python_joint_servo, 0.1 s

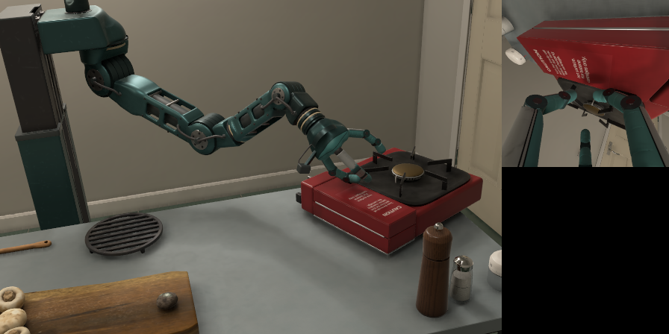R joints 44 62 64 -19 -69 -113, 615 -493 988, 64 -19 -74, 17 98 -11, 64, tips 0 -25 153, 20 12 153, -63 36 152. Torso joints 518. Camera 163 -1540 1547, 17 89 -43, 97 -22 -7
arm.servo_j([0.761, 1.086, 1.120, -0.328, -1.206, -1.969])
arm.gripper.move(0.064)
arm.move_thumb(0.000, -0.025, 0.153)
arm.move_index(0.020, 0.012, 0.153)
arm.move_middle(-0.063, 0.036, 0.152)
torso.move(0.518)

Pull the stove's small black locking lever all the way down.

arm.servo_j([0.808, 0.972, 1.399, -0.205, -1.364, -1.726])
arm.gripper.move(0.060)
arm.move_thumb(0.000, -0.027, 0.153)
arm.move_index(0.023, 0.014, 0.153)
arm.move_middle(-0.052, 0.030, 0.152)
